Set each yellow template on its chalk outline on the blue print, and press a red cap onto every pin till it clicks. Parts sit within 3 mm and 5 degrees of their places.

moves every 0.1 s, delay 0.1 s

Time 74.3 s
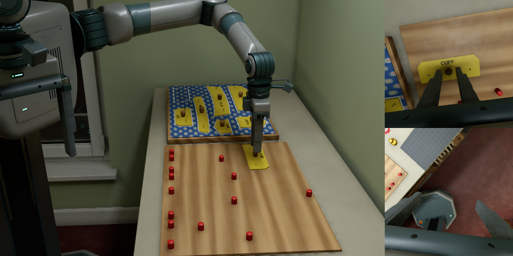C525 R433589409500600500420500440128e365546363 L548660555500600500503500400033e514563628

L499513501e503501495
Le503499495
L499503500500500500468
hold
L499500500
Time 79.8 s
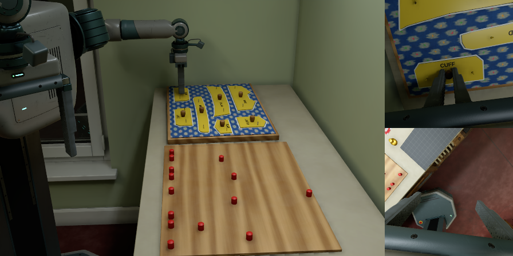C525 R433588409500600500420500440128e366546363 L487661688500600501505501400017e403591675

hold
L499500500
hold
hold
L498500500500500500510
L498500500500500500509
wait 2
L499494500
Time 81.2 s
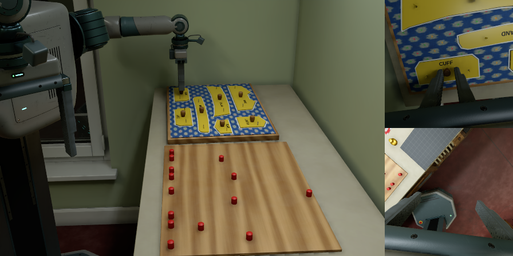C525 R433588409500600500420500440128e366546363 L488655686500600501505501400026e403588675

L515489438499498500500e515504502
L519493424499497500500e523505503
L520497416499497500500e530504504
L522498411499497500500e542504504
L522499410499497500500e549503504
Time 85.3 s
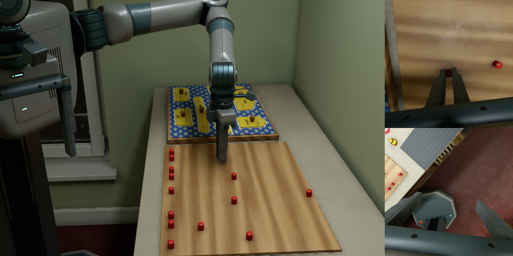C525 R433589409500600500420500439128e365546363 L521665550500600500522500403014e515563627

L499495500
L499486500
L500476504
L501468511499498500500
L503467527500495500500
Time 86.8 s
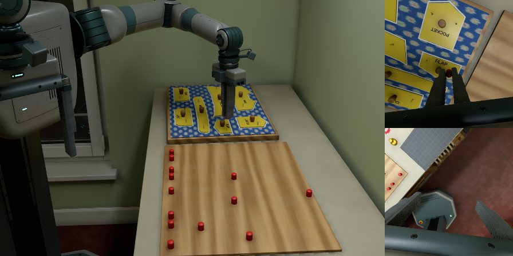C525 R433589409500600500420500440128e365546363 L529650603500600499555499417014e473574666

L512500592502482500500e462518513
L512499592502481499500
L512499592502481499500
L512499592502481499500e482505505
L512499592501482500500e492504502
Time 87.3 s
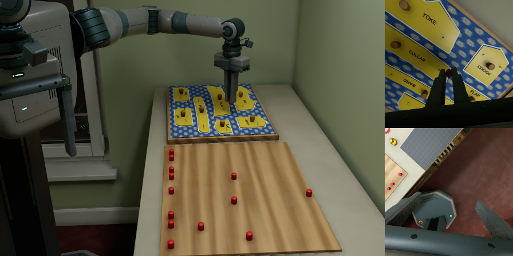C525 R433588409500600500420500440128e366546363 L535651638500600499574499433014e457581672

L513498592501482500500e499502500
L513498592501482500500e507499498
L512499591502482499500
L512499588502482499500
L511501581502483499500
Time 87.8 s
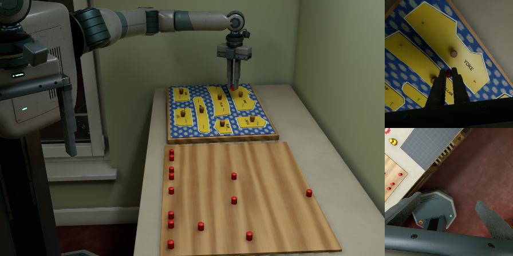C525 R433588409500600500420500440128e366546363 L540651674499600498588500453014e456582673

L511503570502486499500
L509506555503489500500
L506509538
L504508522502496499500
L502505511
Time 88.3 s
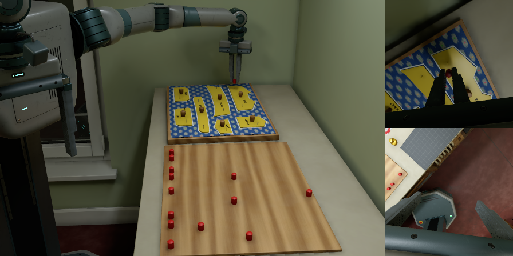C525 R433588409500600500420500439128e365546363 L544654699499600499595500470014e466578670

hold
hold
L500498500
hold
hold
hold
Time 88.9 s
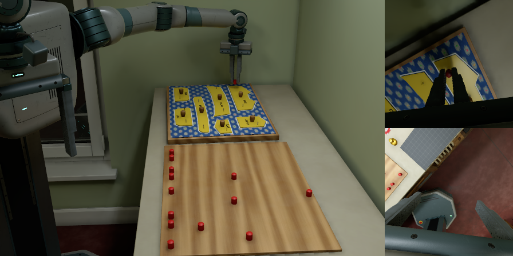C525 R433588409500600500420500440128e365546363 L545655702500600500596500471014e467577669

hold
L499498499
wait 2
L499501499
L498505499
L498508499
L498509499
L499509499
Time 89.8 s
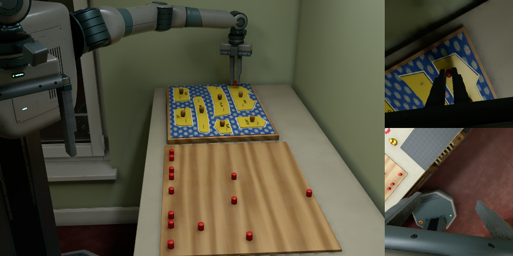C525 R433588409500600500420500440128e365546363 L545657702500600500596500471014e468577669

L499508500e502503498
L499505499e504503499
L499502499500500500510e502503499
L499500499500500500508
hold
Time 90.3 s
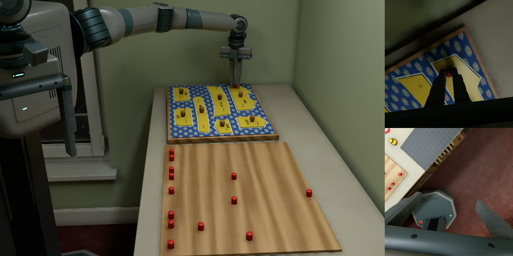C525 R433589409500600500420500439128e365546363 L545660702500600500596500471025e468578668

hold
L498497500
L498492500
L498487500
L499487500
L499490500
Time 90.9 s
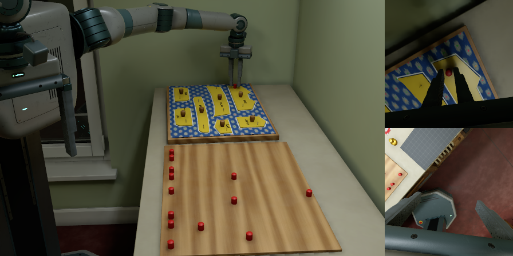C525 R433588409500600500420500440128e365546363 L545659702500600500596500471022e468578669

hold
hold
hold
L499498499500500500478
hold
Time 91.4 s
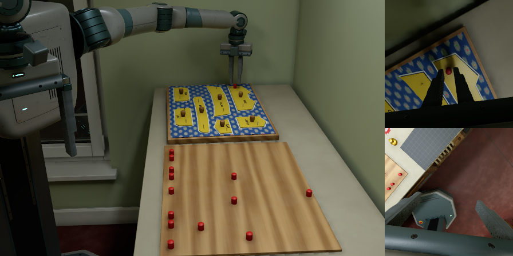C525 R433588409500600500420500440128e366546363 L545656702500600500596500471022e468578669

hold
hold
L499499500
L499503500
L499507500
L498510500
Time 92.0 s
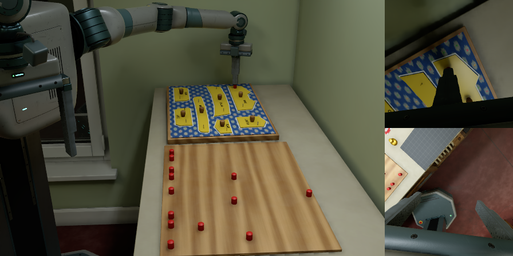C525 R433588409500600500420500439128e366546363 L545657702500600500596500471000e468578669

L498512500
L498515500
L498516500
L498516500
hold
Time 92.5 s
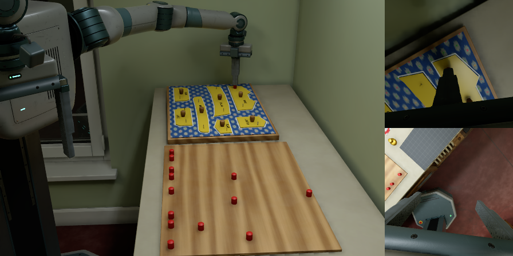C525 R432589408500600500420500439128e366546363 L545658702501600501596500471000e469577668

L498516501
hold
hold
hold
L498508501
L498499499499500500524
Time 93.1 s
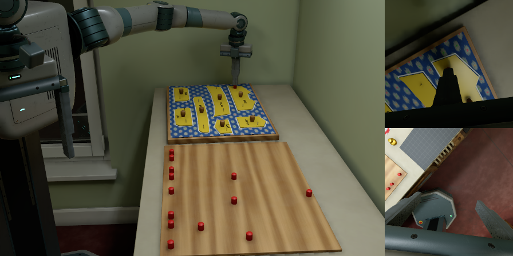C525 R432589408500600500420500439128e366547363 L545658702500600501596500471000e469577668

L498491494499501500500
L497484486499502500500
L495478470499504499500
L494480452500507500500e477509507
L492486433500510500500e476509508
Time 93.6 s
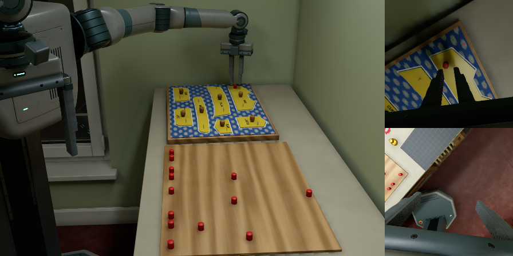C525 R433588409500600499420500440128e366546363 L545654697500600500595500469024e465578670

L493492421500512500500e480509506
L493496413500513500500e486506504
L492498409499514500500e493503502
L491498407499514500500
L490499407499515500500
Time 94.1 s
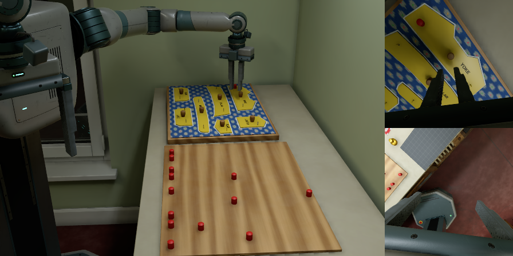C525 R433588409500600500420500440128e366546363 L542652666500600501589500454024e457581672

L491499407499515501500e517494495
L491499407498515501500e523492493
L492499406498515501500e530490490
L491499406498515500500e537487486
L491499406499515500500
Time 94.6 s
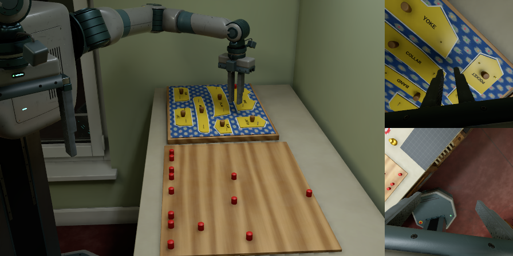C525 R433588409500600500420500439128e366546363 L539651630500600501578500437024e463579671

L491499407499514500500
L491500407499515501500
L491500406499515501500
L491500407499515501500
L491500407499515501500e566471449
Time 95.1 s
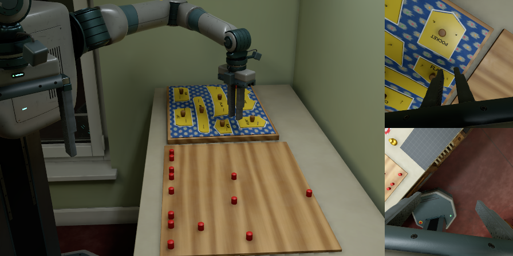C525 R433588409500600500420500439128e366546363 L535651595501600501564501423024e481571662

L491500407499514501500
L491499406499514500500
L491499407499514500500
L491500407499515500500e558479423
L491501410499515500500e552483420
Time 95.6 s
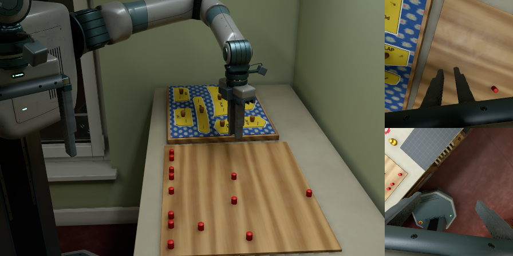C525 R433588409500600500420500439128e366546363 L532651559500600501548501412024e506560639

L492503413499514500500e546488417
L492506423499512500500e537494424
L493510435499509500500e528498436
L494514455
L497515472499503500500
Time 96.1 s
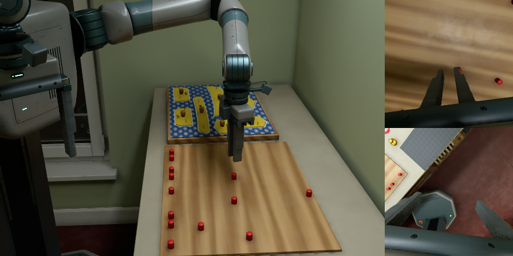C525 R433589409500600500420500439128e365546363 L529654528500600501533501405024e523555609

L498512486
hold
hold
hold
hold
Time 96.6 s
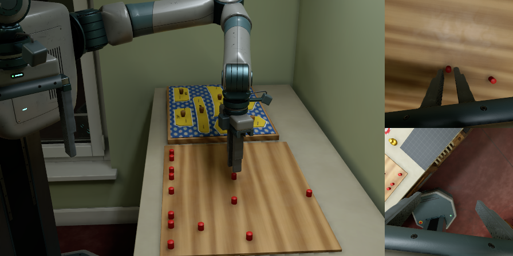C525 R432589409500600500420500440128e365546363 L528658523500600500531500405024e526557601

hold
hold
L499499502
L499500502
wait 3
L500506501
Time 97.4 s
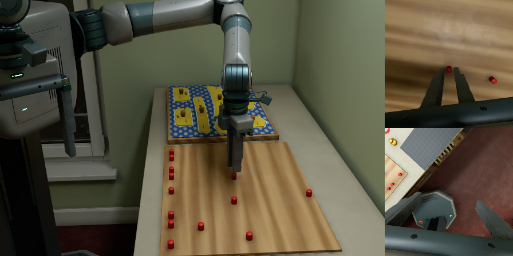C525 R432589409500600500420500440128e365546363 L528658523500600500531500405024e526557601

L500512501
L500516501
L499516501499500500500
L499513501
L499509501
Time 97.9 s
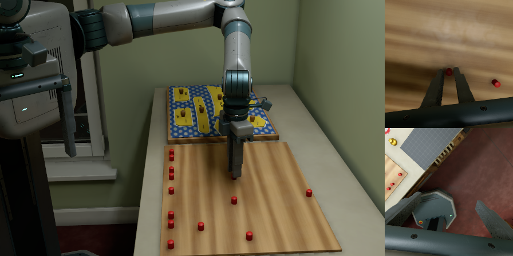C525 R433589409500600500420500440128e365546363 L528663523500600500531500405024e526560600

L499505501
L500502501500500500476
hold
hold
hold
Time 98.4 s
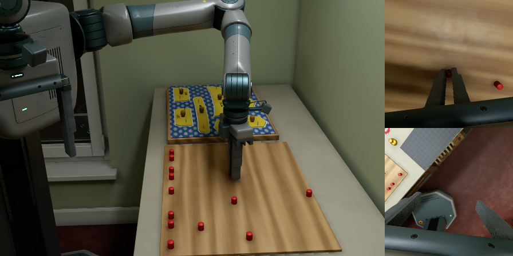C525 R432589409500600500420500439128e365546363 L528665523500600500531500405014e526561601

L499498500
L499490500
L499481501
L500471509500499500500e495484511
L502466519500497500500
L505468539500493500500
L507474559500488500500
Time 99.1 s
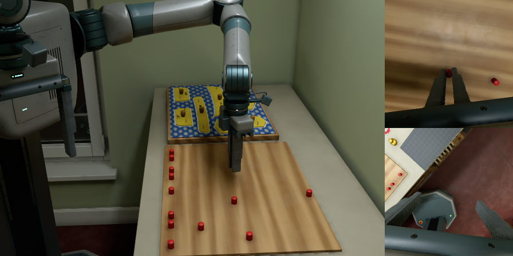C525 R433589409500600500420500439128e365546363 L528658525500600500532500405014e525557604

L509483576500485500500
L511490586500483500500e458507575
L511495591501483501500
L511498592501482500500
L511499593501482500500
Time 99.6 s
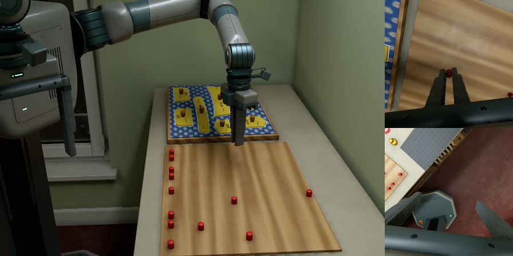C525 R433588409500600500420500439128e365546363 L533651552500600499549499413014e512558631

L511500593501482500500
L511499593501482500500
L511499593501482500500
L511499593501482500500
L511499594501482500500
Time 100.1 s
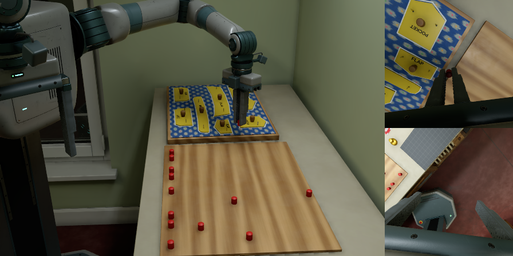C525 R433588409500600500420500440128e365546363 L539650588500600499568500427014e489567656

L512499594501482500500e454523525
L512499593501482500500e459521521
L512500590501482499500
L510502586501482499500
L509503577502484500500
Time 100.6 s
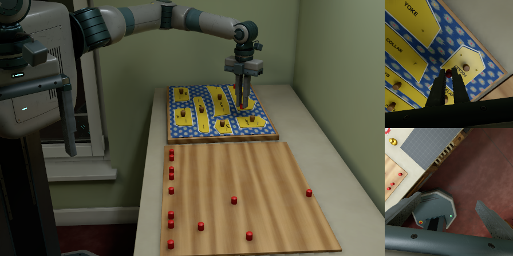C525 R433588409500600500420500440128e365546363 L544651624499600499584500446014e471576667

L508505565502486500500
L506508547502490500500
L504511530501494499500
L502509516
hold
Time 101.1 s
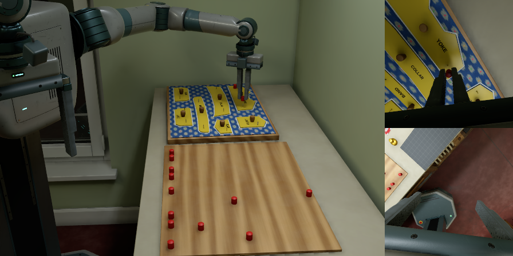C525 R433588409500600500420500440128e366546363 L548654648499600500592501461014e466577669

hold
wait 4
L499498499
L499498498
hold
hold
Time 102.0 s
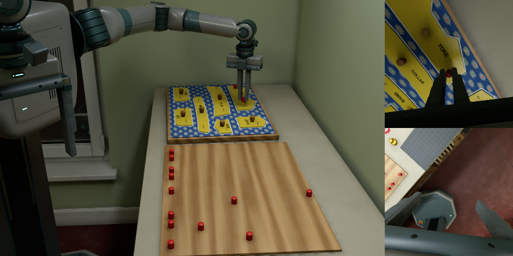C525 R433588409500600500420500439128e366546363 L548655650500600500593500462014e466577670

hold
hold
L498501500e502504499
L498504500
L498508500
L499509500
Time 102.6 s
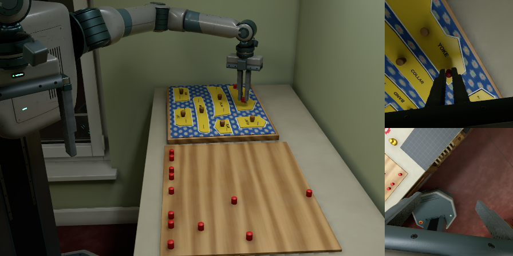C525 R433588409500600500420500439128e366546363 L548656650500600500593500462014e466578670

L499509499
L499508499
hold
L499502500500500500510
L499500500500500500508
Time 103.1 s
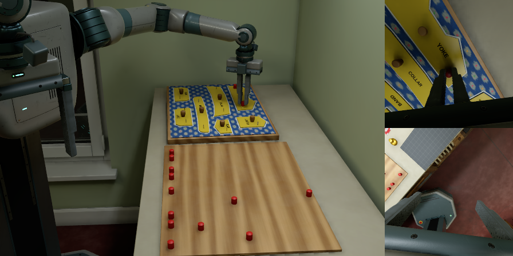C525 R433588409500600500420500439128e366546363 L548659650500600500593500462014e466578669

hold
hold
L499498500
L499493499
L498487499
L498487499
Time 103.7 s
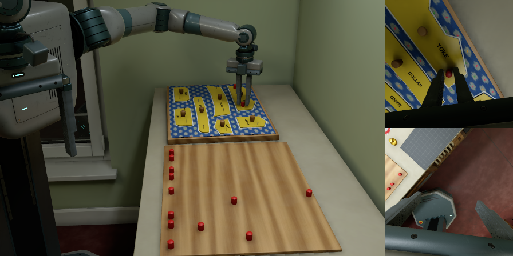C525 R433588409500600500420500440128e366546363 L548660650500600500593500462022e466578669

L498490500
hold
hold
hold
L499498499500500500478
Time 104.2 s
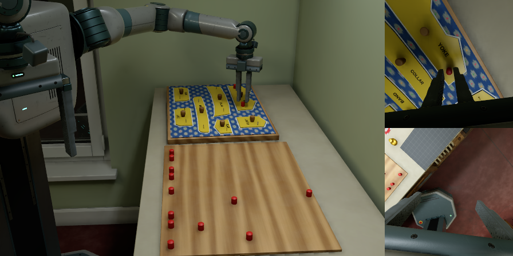C525 R433588409500600500420500440128e366546363 L548657650500600500593500462022e466578670

hold
hold
hold
L499501500
L499505500
L499509500
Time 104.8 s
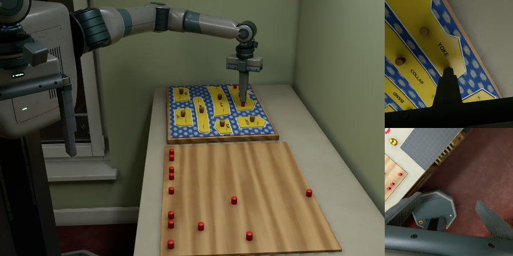C525 R433588409500600500420500439128e366546363 L548656650500600500593500462000e466578669

L499511500
L499513500
L499516501
L498516500
hold
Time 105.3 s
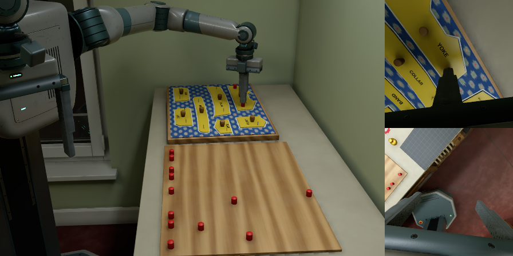C525 R432589409500600500420500439128e366546363 L548658650500600500593500462000e467577669

hold
hold
hold
L498508501
L499499500499500501524
L500491494
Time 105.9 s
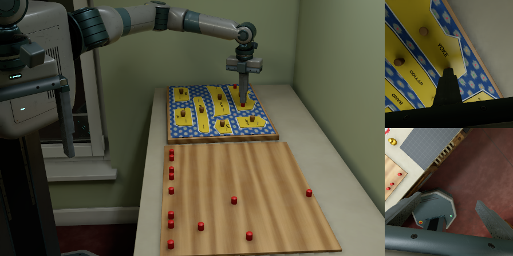C525 R432589408500600500420500440128e366546363 L548658650500600501593500462000e467577669

L502484485499501500500
L505480468499502499500
L508481452500503499500
L511487434500504500500
L515493421500505500500
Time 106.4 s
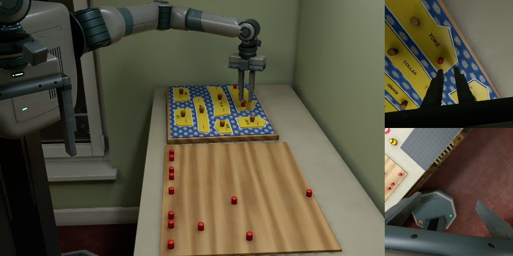C525 R432588409500600500420500440128e366546363 L550653640500600500592500460024e469576668

L517497414500506500500
L517498410499506500500
L517498410499506500500
L517498409499506500500
L517499408499506500500e557478450
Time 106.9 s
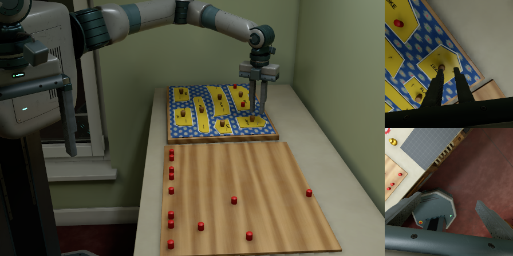C525 R433588409500600500420500439128e366546363 L556652607500600501588500453024e487568658

L517499408499506500500
L517499408500506500500
L517498409500506499500
L516499409500506499500
L517499409499506499500
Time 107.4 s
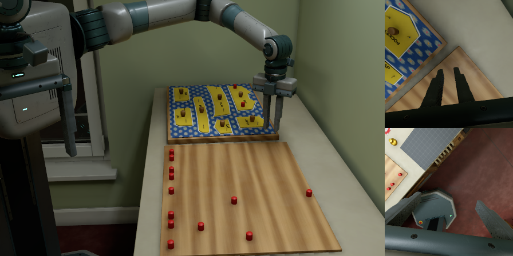C525 R433588409500600500420500440128e366546363 L563652571500600501584501446024e509561636

L517499409499506500500e541493424
L517499409499506500500e537494420
L517499409499506500500
L518499409499506499500
L517501411499506499500
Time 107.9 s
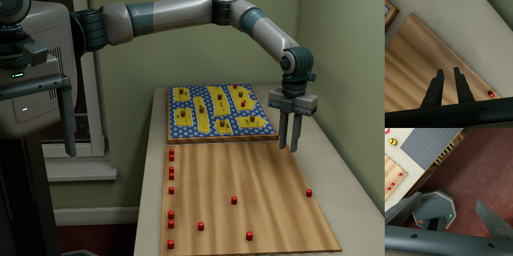C525 R433589409500600500420500439128e365546363 L570651535499600501580501440024e524558606

L516503415500506499500
L514506424500505499500e511512421
L511509437500504499500e506513432
L508513455499503499500e503513449
L505515473
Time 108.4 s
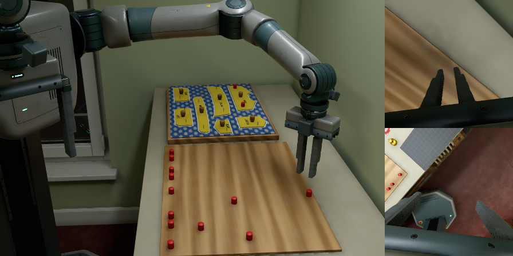C525 R433589408500600500420500439128e365546363 L575654505500600501575501434024e530561575

L502512487
hold
hold
hold
hold
hold
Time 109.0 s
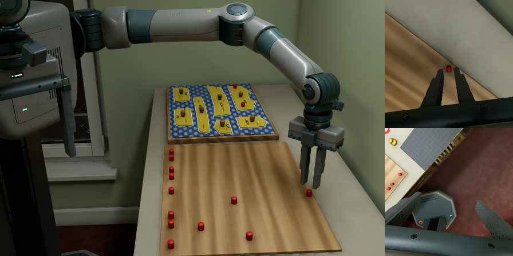C525 R432589409500600500420500439128e365546363 L576658499500600500575500433024e530564567

hold
L500500502
L500500503
hold
hold
L499499501
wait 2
L499505500
L499512500
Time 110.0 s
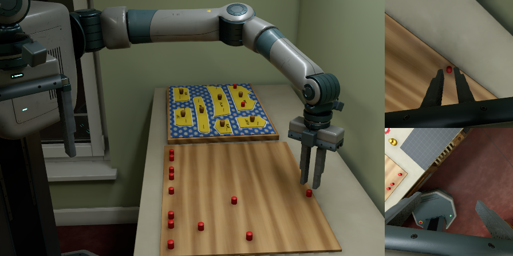C525 R432589409500600500420500440128e365546363 L576658500500600500575500433024e530564568

L499516500500501501500
L500516500
L500512501
L499509501
hold
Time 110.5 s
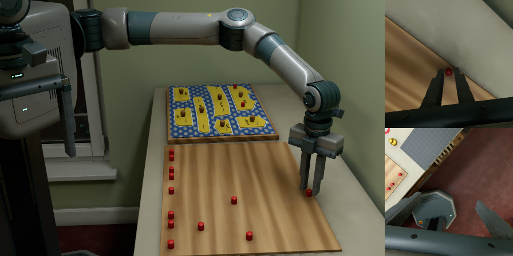C525 R433589409500600500420500440128e365546363 L576663500499600500574501433024e530568566

L499502501500500499476
hold
hold
hold
L500498501
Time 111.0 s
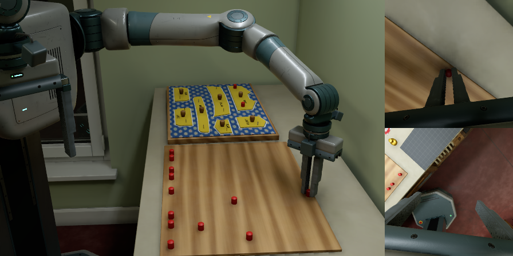C525 R432589409500600500420500439128e365546363 L576664500500600500574500433014e530569566

L500491501
L499482502
L497471507
L494466516500499500500e500480517
L490468535500498500500e498477537
L485473553500497501500e495480555
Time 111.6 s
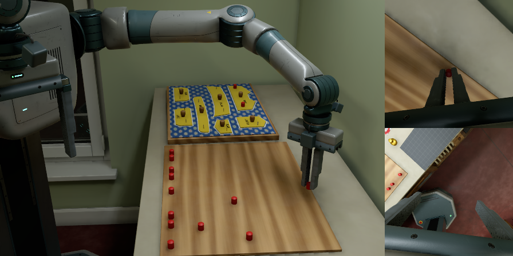C525 R433589409500600500420500439128e365546363 L576658501500600500574500433014e530565570

L480482570500496501500e491484570
L477489580500496501500e486490578
L475494586500495501500e481493580
L475497587500494501500e476498580
L475498588500494501500e471499578
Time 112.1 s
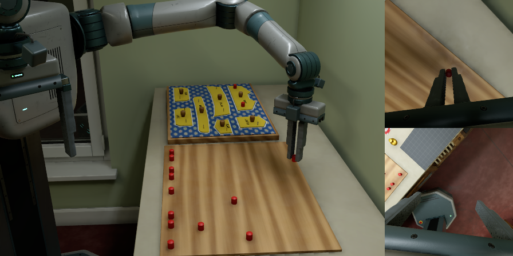C525 R432588409500600500420500439128e365546363 L569651527501600500577500437014e527558597

L474499588500494501500
L474499588500494500500
L474500587501494501500
L474500587501494500500
L474500587501495501500
